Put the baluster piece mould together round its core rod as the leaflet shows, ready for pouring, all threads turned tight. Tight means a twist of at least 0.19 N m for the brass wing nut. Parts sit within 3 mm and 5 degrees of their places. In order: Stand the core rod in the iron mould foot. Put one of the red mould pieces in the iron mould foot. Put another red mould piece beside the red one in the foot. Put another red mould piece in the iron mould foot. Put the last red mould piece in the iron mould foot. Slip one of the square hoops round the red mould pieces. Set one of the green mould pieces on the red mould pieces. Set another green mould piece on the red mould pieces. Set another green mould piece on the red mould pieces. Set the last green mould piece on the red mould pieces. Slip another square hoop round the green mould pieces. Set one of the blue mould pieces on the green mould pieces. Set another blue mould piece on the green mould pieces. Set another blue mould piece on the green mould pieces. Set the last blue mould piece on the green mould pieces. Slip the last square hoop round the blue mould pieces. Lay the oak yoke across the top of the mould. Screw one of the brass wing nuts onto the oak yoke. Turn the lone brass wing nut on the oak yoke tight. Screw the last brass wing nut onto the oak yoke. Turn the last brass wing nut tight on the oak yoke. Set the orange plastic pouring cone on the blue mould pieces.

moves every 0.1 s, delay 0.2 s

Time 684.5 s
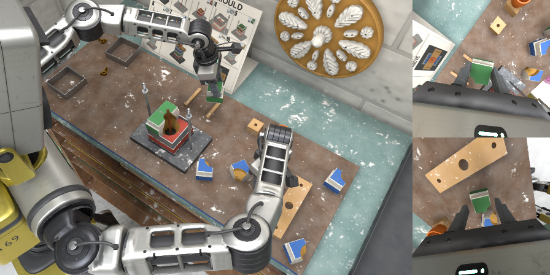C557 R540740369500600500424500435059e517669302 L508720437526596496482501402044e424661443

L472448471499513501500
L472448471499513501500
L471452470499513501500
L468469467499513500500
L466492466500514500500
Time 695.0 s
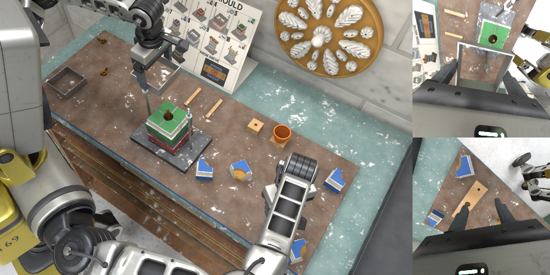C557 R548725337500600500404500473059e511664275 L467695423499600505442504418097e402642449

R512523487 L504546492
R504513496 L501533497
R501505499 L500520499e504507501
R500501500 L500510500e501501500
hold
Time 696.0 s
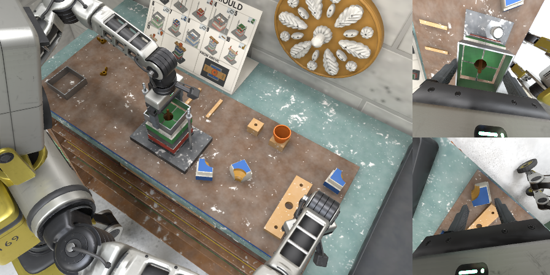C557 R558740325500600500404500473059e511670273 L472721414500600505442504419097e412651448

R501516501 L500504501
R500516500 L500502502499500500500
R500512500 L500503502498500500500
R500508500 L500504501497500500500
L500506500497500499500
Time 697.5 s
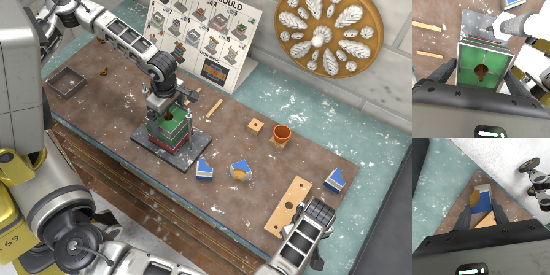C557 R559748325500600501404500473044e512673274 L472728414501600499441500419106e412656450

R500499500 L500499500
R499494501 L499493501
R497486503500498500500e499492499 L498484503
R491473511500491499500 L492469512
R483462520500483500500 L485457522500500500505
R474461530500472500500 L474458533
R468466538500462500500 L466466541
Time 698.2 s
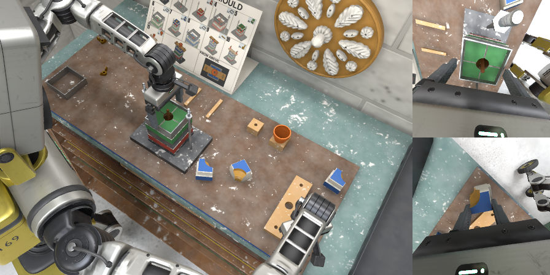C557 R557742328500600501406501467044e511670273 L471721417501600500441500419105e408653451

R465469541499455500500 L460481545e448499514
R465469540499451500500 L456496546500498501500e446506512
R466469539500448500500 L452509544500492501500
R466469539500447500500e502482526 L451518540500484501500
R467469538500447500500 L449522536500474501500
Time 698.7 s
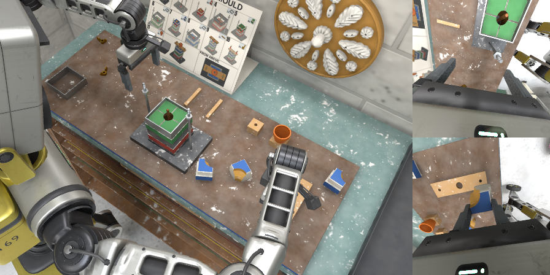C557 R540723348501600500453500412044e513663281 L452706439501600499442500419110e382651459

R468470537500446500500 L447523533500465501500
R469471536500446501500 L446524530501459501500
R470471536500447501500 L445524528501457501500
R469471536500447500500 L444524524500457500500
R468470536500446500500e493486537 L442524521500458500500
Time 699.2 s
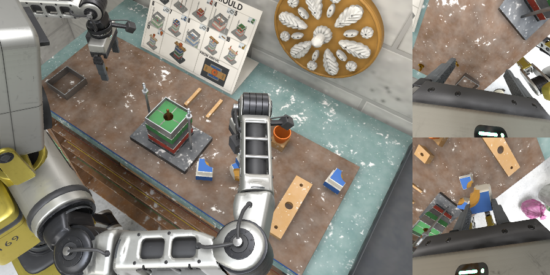C557 R522706369500600500552500415044e514655297 L423718459500600499493499400110e351665459

R468470537500446500500e489485539 L441524518501460501500
R467470539500446500500 L442525515501464501500
R465475540500446500500 L448531511500472501500e468529467
R464483542500447500500 L458535508500480501500e477522472
R464499543500451500500 L475529505500489500500
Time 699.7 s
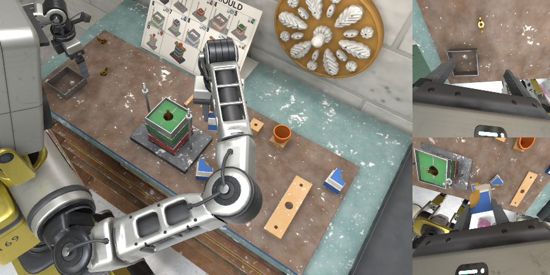C557 R504690389500600500600500501044e509648319 L391732470501600500565500424110e324683444

R465516541501457501500 L489520502500496500500
R474535531501469501500 L497510500
R484548520501481500500
R491546510500491500500
R496537504500496500500
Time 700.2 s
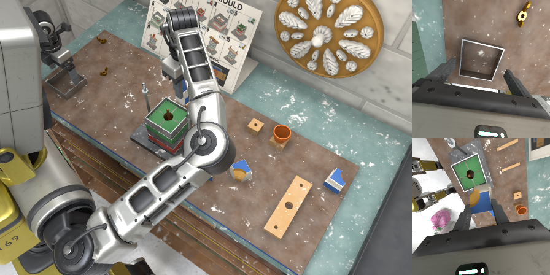C557 R486693411500600500566500575044e500651342 L378745473500600500579499439110e317689435

R499524501
R500513500
R500505500
R500501500
hold
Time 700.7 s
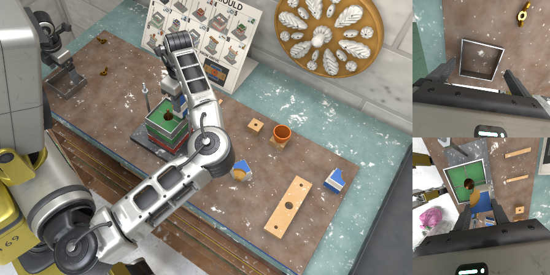C557 R483711414500600500558500581044e501660344 L378745473500600500579500439110e317689435

hold
R498501499
R496503499501501500500
R497504500
R499505500
R500507500
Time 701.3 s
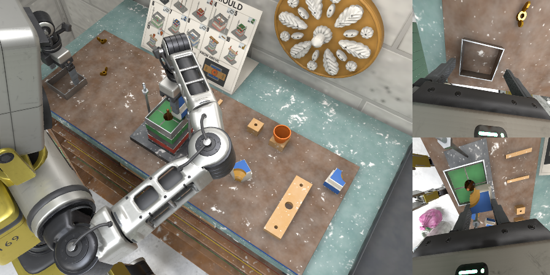C557 R482712414500600501559499581044e501660344 L378745473500600500579500439110e317689435

R500507500
R500506500
R501504500
R501502500
hold
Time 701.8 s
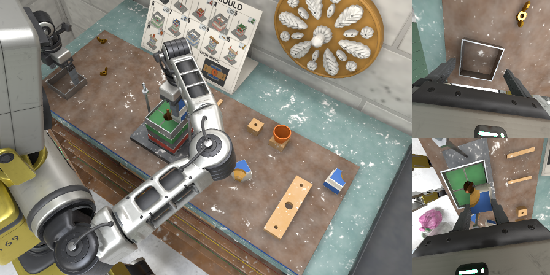C557 R482716414500600501559499581044e502662344 L378745473500600500579500439110e317689435

hold
R500501500500500500510
R500501500500500500507
hold
hold
R500497499
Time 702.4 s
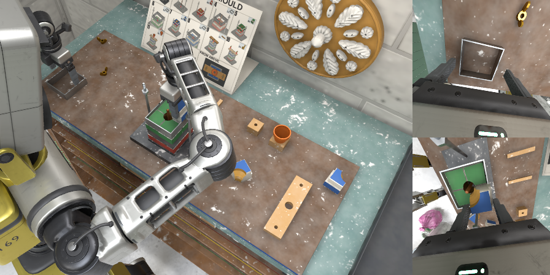C557 R482716414500600500559500581051e502662344 L378745473500600500579500439110e317689435

R501490499
R504477498
R509461495
R519458487500500500508
R532467477
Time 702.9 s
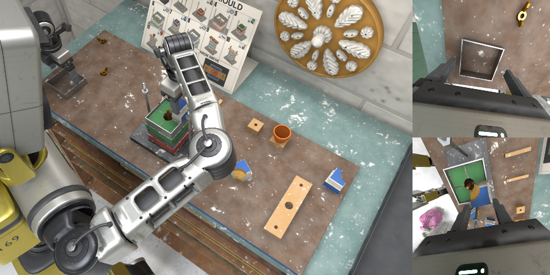C557 R483709413500600501559500581051e502660344 L378745473500600500579500439110e317689435

R541489471499503500500e516494469
R542516471499510500500
R539536473500516500500
R537544475500520500500
R535546476500521500500
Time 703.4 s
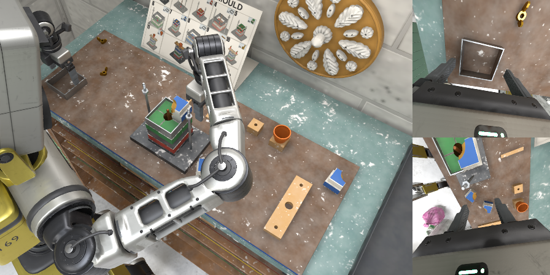C557 R502703400500600500567500574059e508655330 L378745473500600500579500439110e317688435

R534548477500521499500
R530548479500518499500
R524548484500512500500
R516540489500507500500
R508527494
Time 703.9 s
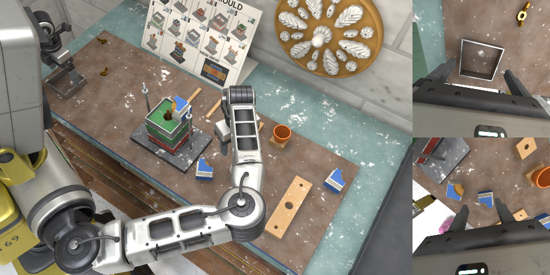C557 R520730387501600500589499545059e515668316 L378745473500600500579500439110e317689435

R503514498500501499500
R500505500
hold
hold
hold
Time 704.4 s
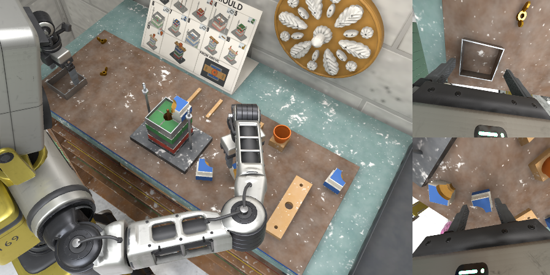C557 R524740385501600500591499541059e516674314 L378745473500600500579500439110e317689435

R500506500501500501500
R500513500
R500516500500501501500
R499516501
R500512500
R500508499
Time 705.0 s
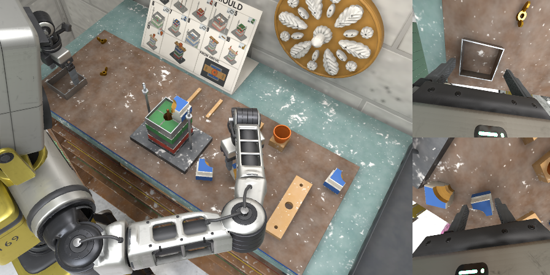C557 R524745385500600501591500541059e516677314 L379745473500600500579500439110e317688435

hold
R500501500
R500500501500500500473
hold
R500500500
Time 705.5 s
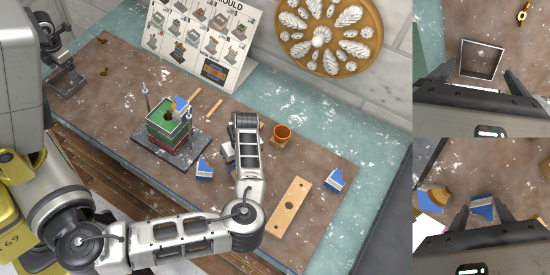C557 R523748385500600501591500540059e516679314 L378745473500600500579500439110e317688435

hold
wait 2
R500493500
R500483501500499500500e501489499
R498465506e499480503 Le500500500
R495451513500497500500
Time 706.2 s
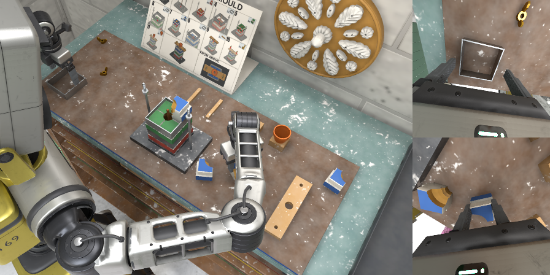C557 R523748385500600501591500540044e516678314 L379745473500600500579500439110e317689435

R489447525500493500500
R484449534500489500500
R480451537499486500500
R477450537500484500500
R474450535500482500500
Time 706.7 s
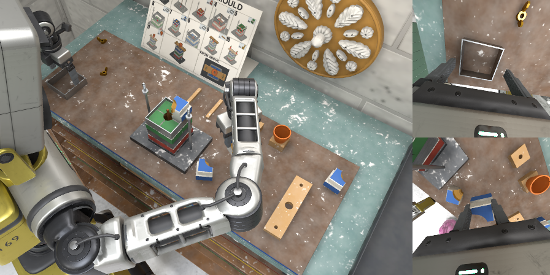C557 R519723395500600501587500550044e513667323 L379745473500600500579500439110e317689435

R471451532500482500500
R467452529500483500500
R464454527501485499500
R455465525501491499500
R447479523500496500500
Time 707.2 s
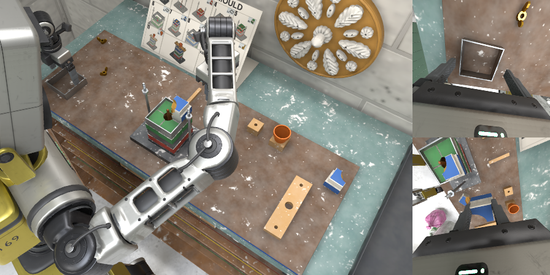C557 R504696414499600500566501575044e500655343 L379745473500600500579500439110e317688435

R441494518500498500500
R441509512
R455531505
R473548501
R488550500
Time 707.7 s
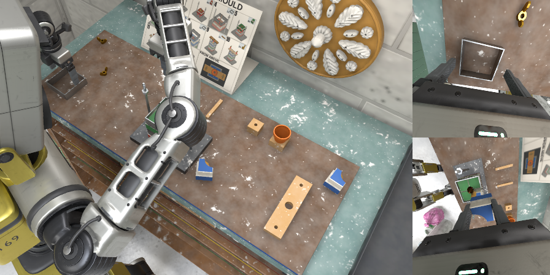C557 R475687425500600501558499581044e486649356 L378745473500600500579500439110e317688435

R496541500
R499527500
R500515500e502504500
R500506500
hold
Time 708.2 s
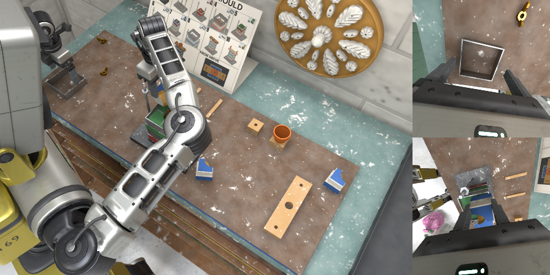C557 R467710426500600501558500581044e490659357 L379745473500600500579500439110e317689435

hold
R501501498500501500500
R501503496
R501504497499501500500
R501505499
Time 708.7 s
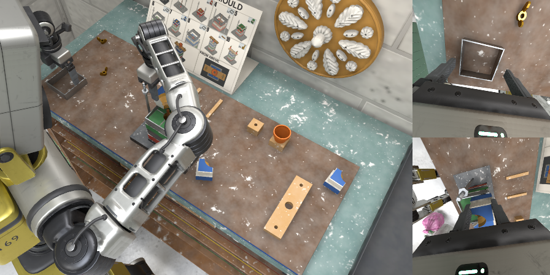C557 R467712425500600501559500581044e490659356 L378745473500600500579500439110e317688435

R500507500
R500507500
R500506500
R500505500
hold
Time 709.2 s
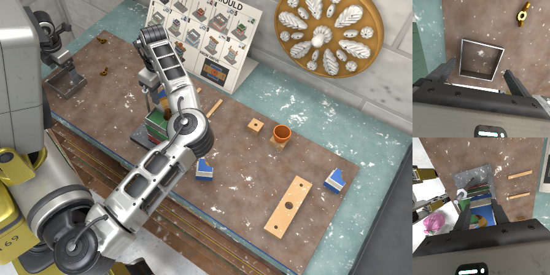C557 R467715425500600500560500580044e491661356 L378745473500600500579500439110e317688435

hold
R500501500500500500510
R500501500500500500507
hold
hold
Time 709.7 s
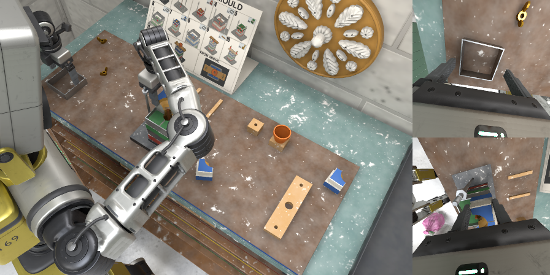C557 R467716425500600500560500580054e491661356 L378745473500600500579500439110e317688435

R500499500
R501493500
R504485499
R513473494
R524463489500500501508
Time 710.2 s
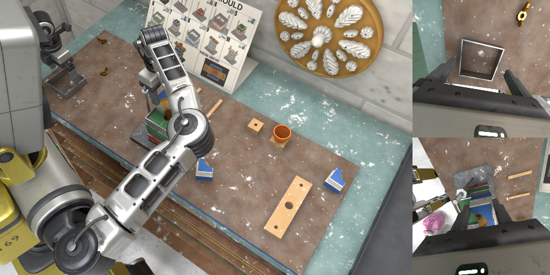C557 R468714425500600500559500580051e491661356 L378745473500600500579500439110e317688435

R537464483
R548473478500500500500
R555484476
R557493475
R557503475
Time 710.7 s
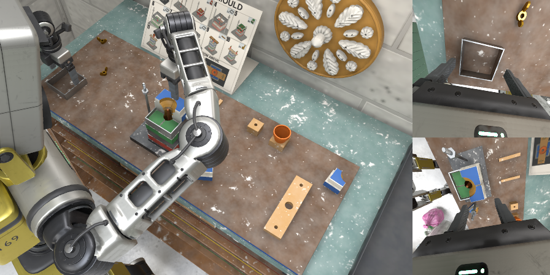C557 R487698416499600501560500580059e497654347 L378745473500600500579500439110e317688435

R557511475500502499500
R556516476503511497500
R556519477506520496500
R556520477509527495500
R556521478511531495500
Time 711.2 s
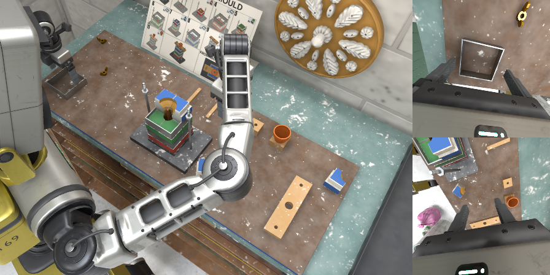C557 R518702402502600504568496573059e508657331 L378745473500600500579500439110e317688435

R556521479513534495500e511511465
R556521479515535496500e509511467
R556521479517536498500
R556521478518536500500
R556521478519534501500
